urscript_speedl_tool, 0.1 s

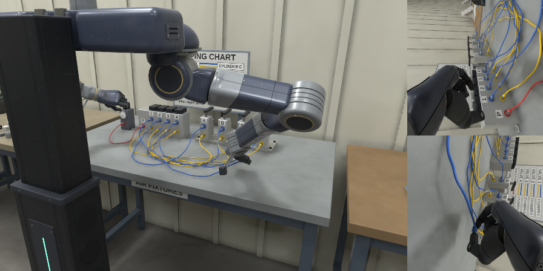R 161 469 1049, 61 65 46, -60 0 80, 2, tips 18 34 106, 18 58 108, 7 45 63, -10 42 57, -22 41 52. L -379 354 1387, 43 63 65, -89 21 40, 12, tips 17 -28 107, 18 -66 108, 6 -44 74, -10 -40 66, -22 -39 59. Base. Camera 1366, 0 33 94, 100 0 0

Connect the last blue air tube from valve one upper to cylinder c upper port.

speedl(in_tool([-0.152, 0.091, -0.008, -0.22, 0.00, -0.19]), a=5) # right
rq_move(255) # right
set_thumb([0.000, 0.000, 0.000]) # right
set_index([0.000, 0.000, 0.000]) # right
set_middle([0.000, 0.000, 0.000]) # right
set_ring([0.000, 0.000, 0.000]) # right
set_little([0.000, 0.000, 0.000]) # right
speedl(in_tool([0.000, 0.000, 0.000, 0.00, 0.00, 0.00]), a=5) # left
rq_move(223) # left
set_thumb([0.000, 0.000, 0.000]) # left
set_index([0.000, 0.000, 0.000]) # left
set_middle([0.000, 0.000, 0.000]) # left
set_ring([0.000, 0.000, 0.000]) # left
set_little([0.000, 0.000, 0.000]) # left
set_base([0.000, 0.000, 0.00])
